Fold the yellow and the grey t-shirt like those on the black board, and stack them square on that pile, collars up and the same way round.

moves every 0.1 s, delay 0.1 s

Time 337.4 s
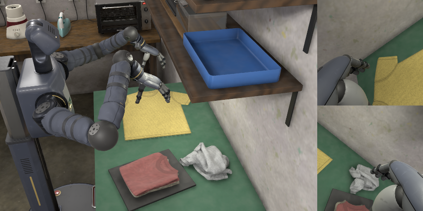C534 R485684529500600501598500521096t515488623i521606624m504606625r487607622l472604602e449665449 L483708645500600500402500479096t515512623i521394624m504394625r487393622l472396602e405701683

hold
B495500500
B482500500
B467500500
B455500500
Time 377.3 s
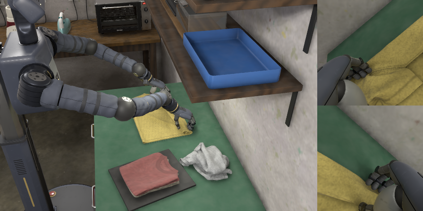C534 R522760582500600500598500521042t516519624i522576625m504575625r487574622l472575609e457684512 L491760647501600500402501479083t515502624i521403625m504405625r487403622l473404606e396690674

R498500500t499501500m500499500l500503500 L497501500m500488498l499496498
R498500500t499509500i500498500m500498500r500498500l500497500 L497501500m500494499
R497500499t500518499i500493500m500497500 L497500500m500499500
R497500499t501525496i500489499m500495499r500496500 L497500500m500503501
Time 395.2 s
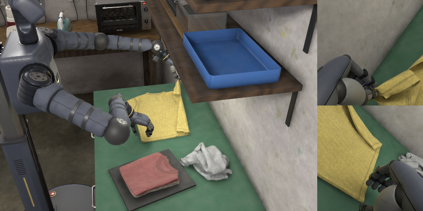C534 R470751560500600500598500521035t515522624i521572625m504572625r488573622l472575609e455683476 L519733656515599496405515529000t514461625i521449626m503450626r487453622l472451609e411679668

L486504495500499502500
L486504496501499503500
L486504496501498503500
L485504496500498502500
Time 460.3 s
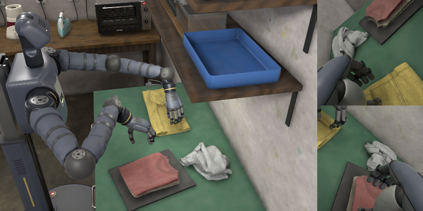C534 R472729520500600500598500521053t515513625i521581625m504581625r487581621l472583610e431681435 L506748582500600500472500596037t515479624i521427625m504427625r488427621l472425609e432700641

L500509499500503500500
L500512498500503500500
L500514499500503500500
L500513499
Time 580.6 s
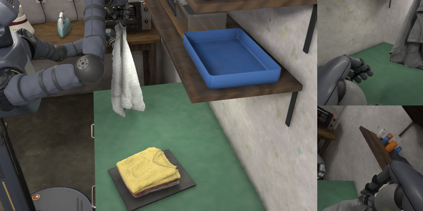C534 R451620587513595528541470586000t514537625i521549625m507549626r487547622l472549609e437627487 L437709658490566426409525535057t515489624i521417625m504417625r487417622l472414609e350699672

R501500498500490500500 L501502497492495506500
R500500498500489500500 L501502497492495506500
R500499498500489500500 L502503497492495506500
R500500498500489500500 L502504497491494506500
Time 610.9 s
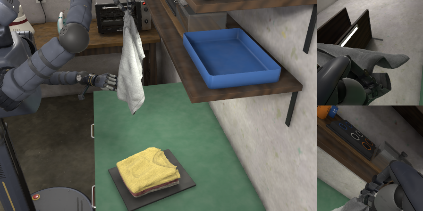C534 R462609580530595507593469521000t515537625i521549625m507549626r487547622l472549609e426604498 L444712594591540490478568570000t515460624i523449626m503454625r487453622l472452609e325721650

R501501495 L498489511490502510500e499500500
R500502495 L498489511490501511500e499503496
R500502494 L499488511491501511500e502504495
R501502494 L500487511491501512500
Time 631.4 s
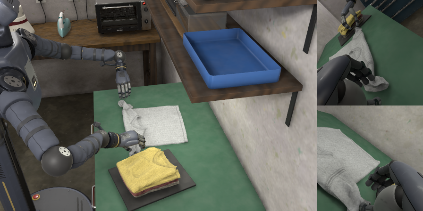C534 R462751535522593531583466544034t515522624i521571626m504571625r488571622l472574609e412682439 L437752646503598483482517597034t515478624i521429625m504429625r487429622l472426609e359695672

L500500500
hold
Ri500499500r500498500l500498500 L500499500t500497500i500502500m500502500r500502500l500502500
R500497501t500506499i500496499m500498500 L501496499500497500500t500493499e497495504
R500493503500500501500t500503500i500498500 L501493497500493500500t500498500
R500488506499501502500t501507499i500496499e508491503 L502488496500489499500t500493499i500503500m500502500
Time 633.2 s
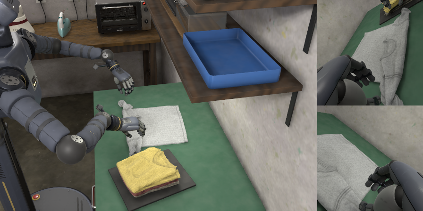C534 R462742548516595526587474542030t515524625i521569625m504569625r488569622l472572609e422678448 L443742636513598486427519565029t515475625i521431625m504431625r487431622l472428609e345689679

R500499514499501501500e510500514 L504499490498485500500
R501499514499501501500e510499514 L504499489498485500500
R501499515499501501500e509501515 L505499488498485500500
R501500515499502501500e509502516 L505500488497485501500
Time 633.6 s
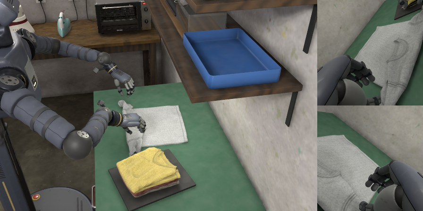C534 R462741554515596525588476541030t515524625i521569625m504569625r488569622l472572609e426678454 L445742632515598487414520547029t515475625i521431625m504431625r487431622l472428609e344690678

R501499515499502501500 L505500488497485501500
R500499516499501501500 L505500488497485500500
R501499517499501501500 L505499488497485500500
R501500515499501501500 L504500489497487501500
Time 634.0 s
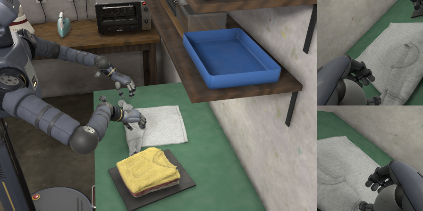C534 R463741561514596523589478539030t515524625i521569625m504569625r488569622l472572609e430679462 L447741626518597486406521525029t515475625i521431625m504431625r487431622l472428609e344696675

R500500513499501500500 L504500490498488501500
R500499510499501500500 L504500492498491500500e503511491
R500499507 L502499494498494500500
R501500503500501500500 L501499498
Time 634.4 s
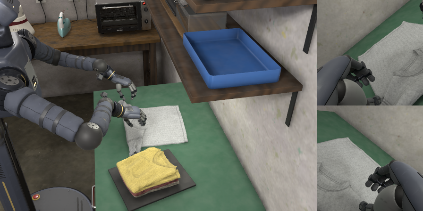C534 R463741566513597521590479538030t515524625i521569625m504569625r488569622l472572609e432680468 L449741622519597485402521507029t515475625i521431625m504431625r487431622l472428609e345703670

R500500501 L500500499500499500500
hold
hold
R500500500
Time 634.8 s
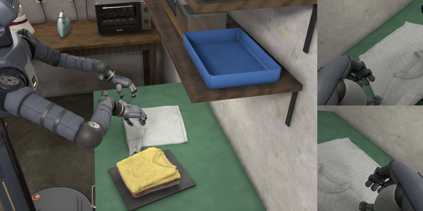C534 R463741567514597521590479537030t515524625i521569625m504569625r488569622l472572609e432681469 L450741621520597485402521504029t515475625i521431625m504431625r487431622l472428609e346704669

hold
R501502500499501501500 L501502500501499501500
R503506499498502503500 L501506498501499504500
R505510499497504506500 L502510496501498507500
R506514499495506508500 L503514495502497509500
R506516499495505508500e505499514 L503517495502497509500
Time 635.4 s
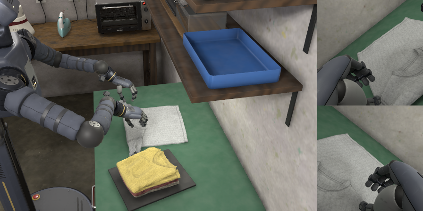C534 R464744567510598518593485535030t515524625i521569625m504569625r488569622l472572609e433681471 L450744620514598486401515503029t515475625i521431625m504431625r487431622l472428609e348705667

R505517499496504507500e503500511 L502518496502498507500
R503518499498503504500e501504509 L501518497502499505500
R501519499499502502500e499508506 L500518497
R501517500 L500517497
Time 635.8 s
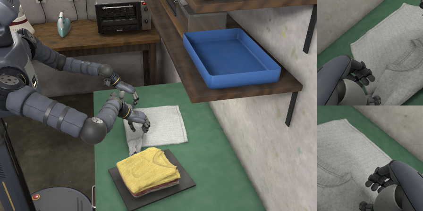C534 R466751566501599512596496529030t515524625i521569625m504569625r488569622l472572609e434681476 L451752619504599490400504500029t515475625i521431625m504431625r487431622l472428609e354708663

R501515500 L499515498
R500513500 L499512500
R500509500 L500509500
R500505500 L500505499
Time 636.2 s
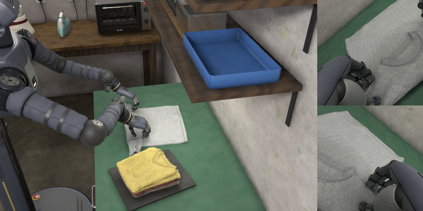C534 R466758566500599511596497528030t515524625i521569625m504569625r488569622l472572609e433685477 L450758618503599490400503500029t515475625i521431625m504431625r487431622l472428609e353711661

hold
hold
hold
Rt500506500i500496500m500495500r500495500l500495500 Lt500494500i500504500m500505500r500505500l500505500
hold
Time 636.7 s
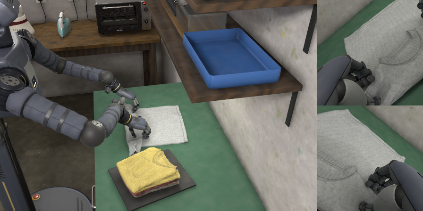C534 R466760566500599511596497528029t515525625i521569625m504569625r488569622l472572609e433686478 L450760618504599490400504500029t515475625i521431625m504431625r487431622l472428609e353711661

R499500500t500506500i500495500m500495500r500495500l500495500 L499501500t500494500i500504500m500505500r500505500l500505500
Rt500505500i500495500m500495500r500495500l500495500 Lt500495500i500504500m500505500r500506500l500505500
Rt500505500i500495500m500495500r500495500l500495500 Lt500495500i500504500m500505500l500505500
Rt500505500i500495500m500495500r500495500l500495500 Lt500495500i500504500m500505500r500506500l500505500
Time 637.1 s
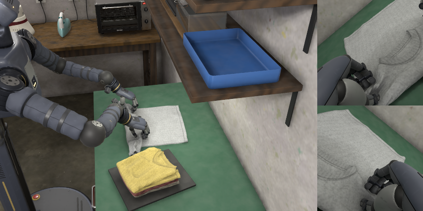C534 R466760566500599511596497528016t515531625i521563625m504562625r488562622l472565609e433686478 L450760618504599490400504500016t515468625i521437625m504437626r487438622l472435609e353711661

Rt500506500i500495500m500495500r500494500l500495500 Lt500494500i500504500m500506500r500506500l501505500
Rt500506499i500495500m500495500r500495500l500495500 Lt500494499i500505500m500506499r500506500l501505500
Rt500507499i500495500m500495500r500494500l500495500 L500500500t500494499i500505500m500506499r500506500l500505500
Rt500506500i500494500m500494500r500494500l500494500 Lt499494500i500505500m500506500r500506500l500504500
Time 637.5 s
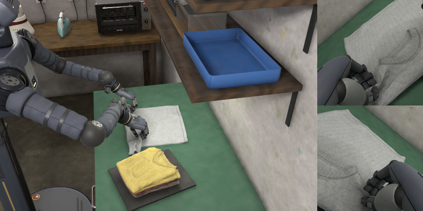C534 R466760566500599511596497528005t515536625i521557626m504556626r488555622l472558609e433686478 L450760618504599490400504500006t516463625i521441625m504443626r487445622l473442609e353711661

Rt500505500i500494500m500494500r500494500l500494500 Lt499495500i500506500m500505500r500506500l500504500
Rt500507499i500493499m500494499r500494500l501494500 Lt499494500i500506500m500505500r500505499l500505500
Rt500505499i500492498m500494499l501495500 Lt500493499i500508499m500506499l500505500
Rt500512496m500496497 Lt500494499i500509498m500506499l500505500
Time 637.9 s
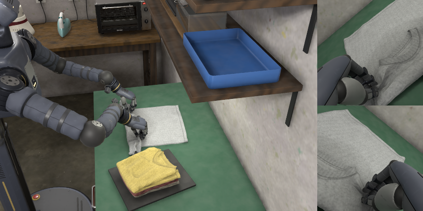C534 R466759566500599511596496528000t515537626i521554627m504552627r487548622l472551610e433686478 L450760618504599490400504500000t515461626i521445627m504448626r487452622l472447609e353711661

Rt501520493i499489496m501494497 Lt500489496i499508497m501504498
Rt502527489i498486494m501492495 Lt501480493i498512496m501506497
Rm501492496 Lt502473489i498515494m501508495
hold
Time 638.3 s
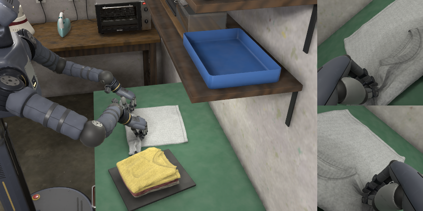C534 R466759566500599511596497528000t515538625i520553626m503552626r488547622l473549609e433686478 L450759618504599490400504500000t516461626i521446627m504449627r487453621l472451609e353711661

Lt502473490m501508496
R499501499 L499501500
L498501500
R498500499 L498501500
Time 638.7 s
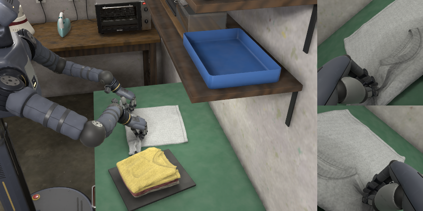C534 R466760566500599511596497528000t514539625i520553626m503552626r488547622l473549609e433686478 L450760618504599490400504500000t516460626i522446627m504449627r487453621l472451609e353711661

L498501500
R498501500 L497501500
R498501500 L497501500
R498500500
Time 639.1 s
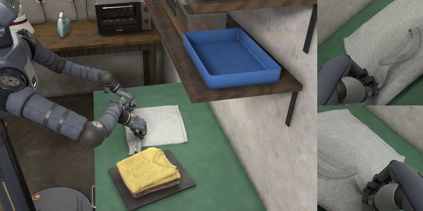C534 R465760566500599511596497528000t514539625i519553626m503552626r488547622l473549609e432686477 L449760618504599490400504500000t516459626i522446627m504449627r487453621l472451609e352711661

R498500499 L498501500
hold
hold
hold
R499499500 L499499500
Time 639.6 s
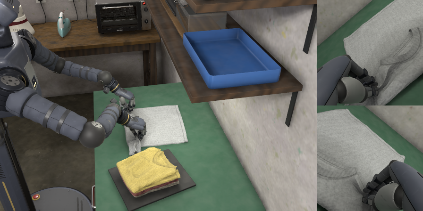C534 R464759566500599511596497528000t514539625i519553626m503552626r488547622l473549609e432686477 L449760618504599490400504500000t516459626i522446627m504449627r487453621l472451609e351711661

R499496500 L498497500
R498493500 L498494500
R497491499 L498492500
R497490499 L498491499
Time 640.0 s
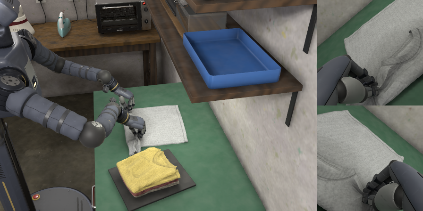C534 R464757566500599511596497528000t514539625i519553626m503552626r488547622l473549609e432686476 L448758618503599490400503500000t516459626i522446627m504449627r487453621l472451609e351711662

R497491499500500499500 L497492499
R495491500500500498500e501495498 L497492499500500498500
R495491499501500498500e501495497 L496493499500500497500
R495492499501500497500 L495494500500500497500
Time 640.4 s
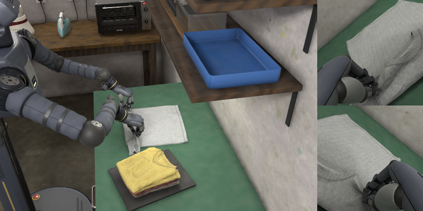C534 R462753565502599511596495528000t514539625i519553626m503552626r488547622l473549609e433684475 L447754617505599490400505499000t516459626i522446627m504449627r487453621l472451609e350710663

R495494499501500497500 L495495499500500497500
R496496499501500497500 L497496499500500497500
R498497499 L498498499500500498500
R498498500500500499500 L499499500
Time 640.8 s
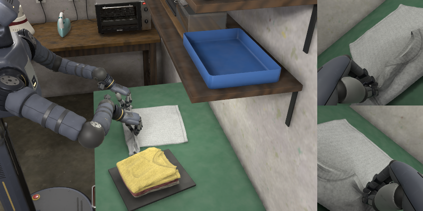C534 R460751565506599513595490528000t514539625i519553626m503552626r488547622l473549609e432684473 L445752617510599490400510500000t516459626i522446627m504449627r487453621l472451609e347710664

hold
hold
hold
R498497499500500499500 L498498500500500498500
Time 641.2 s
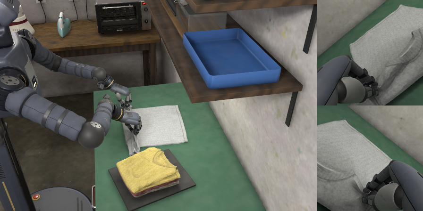C534 R460751565507599513595490528000t514539625i519553626m503552626r488547622l473549609e432684473 L445752617510599490400510499000t516459626i522446627m504449627r487453621l472451609e347710664

R494493498501500497500 L496496500500500497500
R490490497501500496500 L494494500499500496500
R488489496502500495500 L492493499499500494500
R487491496502500494500 L491493499500500494500
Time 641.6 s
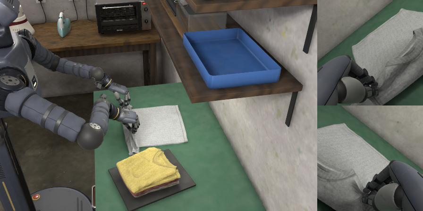C534 R457747564512598514595485528000t514539625i519553626m503552626r488547622l473549609e432684472 L443750617515598489401515499000t516459626i522446627m504449627r487453621l472451609e344709665

R486494496502500494500 L491495500500500494500
R486496496502500494500e496504496 L491498500500500493500
R486499495501500494500e496505497 L490500499500500493500
R484502495501500493500e494509497 L490501499500500493500
